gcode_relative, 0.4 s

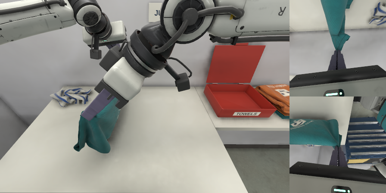R 351 125 1036, 1 68 -73, -98 14 13, 3. L 690 111 1046, 73 -10 -68, 0 99 -14, 2. Base. Head 0 40. Camera 155 0 1249, 76 0 -64, 0 -100 0

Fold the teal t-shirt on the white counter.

T1 G91 G1 X-5.2 Y-35.9 Z-43.1 A-5.1 B3.7 C-4.3 S4.6
T2 G91 G1 X-6.2 Y-66.7 Z-43.4 A-0.8 B1.5 C-2.9 S0.0
